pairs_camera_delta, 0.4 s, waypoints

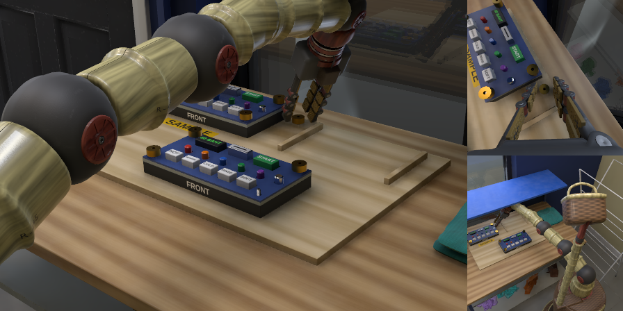R 129 -89 1477, -18 57 80, 92 -20 34, 37. Base. Camera 589, -3 -91 -42

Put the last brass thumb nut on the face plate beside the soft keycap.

position x=-2 y=+0 z=-1 rotation rx=+0.1 ry=+0.1 rz=+0.0 grip=-21 | base forward=+0 left=+0 turn_left=+0.0
